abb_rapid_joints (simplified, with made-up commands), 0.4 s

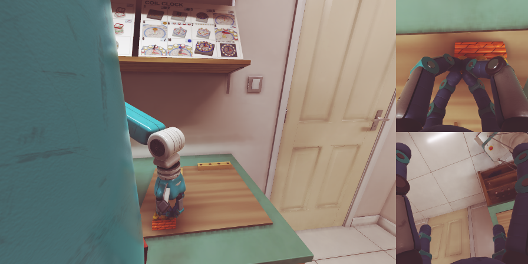R joints 15 146 8 98 -30 102 106, 272 -391 1393, 0 0 -100, 0 100 0, 126, tips 0 -73 123, 72 0 123, 0 72 123, -72 0 123. L joints 2 81 -43 134 51 -69 75, 212 381 857, 0 0 -100, -95 -32 0, 2, tips 0 7 121, 8 0 120, 0 -8 120, -8 0 121. Torso joints 543. Base. Head 60 16. Camera 122 79 1185, 49 83 -27, 86 -51 0
T_ROB_R: MoveAbsJ [15.4,146.3,7.8,98.2,-30.0,101.6,105.8], v10, fine, tool0;
T_ROB_R: g_MoveTo 126.1;
T_ROB_R: Set_thumb [0.0,-72.6,123.2];
T_ROB_R: Set_index [72.4,0.0,123.3];
T_ROB_R: Set_middle [0.0,72.4,123.3];
T_ROB_R: Set_ring [-72.4,0.0,123.3];
T_ROB_L: MoveAbsJ [1.6,80.5,-43.5,134.4,51.5,-68.9,74.6], v10, fine, tool0;
T_ROB_L: g_MoveTo 1.6;
T_ROB_L: Set_thumb [0.0,7.1,120.8];
T_ROB_L: Set_index [7.8,0.0,120.4];
T_ROB_L: Set_middle [0.0,-8.0,120.4];
T_ROB_L: Set_ring [-8.3,0.0,120.9];
Set_torso [543.4];
Set_base [0.0,0.0,0.0];
Set_head [59.5,15.9];

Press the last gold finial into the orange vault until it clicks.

T_ROB_R: MoveAbsJ [15.3,146.5,8.0,98.0,-29.9,101.7,105.8], v10, fine, tool0;
T_ROB_R: Set_ring [-72.3,0.0,123.3];
T_ROB_L: MoveAbsJ [1.6,80.7,-43.5,134.4,51.8,-68.9,74.6], v10, fine, tool0;
T_ROB_L: g_MoveTo 0.0;
T_ROB_L: Set_thumb [0.0,-2.8,115.0];
T_ROB_L: Set_index [-7.2,0.0,111.5];
T_ROB_L: Set_middle [0.0,7.1,111.5];
T_ROB_L: Set_ring [7.8,0.0,111.1];
Set_head [59.4,16.0];
